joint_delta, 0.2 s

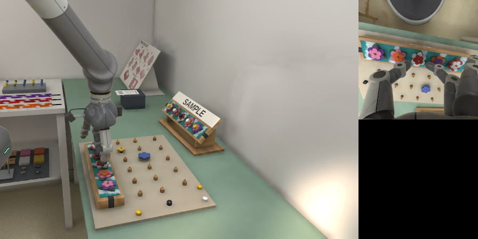R joints -6 14 22 130 -17 43 -90, 412 182 94, -1 3 -100, -35 93 3, 37, tips 0 -31 176, 30 119 162, 0 29 178, -30 124 158. Torso joints 707. Base. Camera 512 -727 585, 14 92 -38, 99 -13 7

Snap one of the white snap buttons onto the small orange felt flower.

R503492503496501515492500t500500500i500505496m500499500r500501499 B500500500
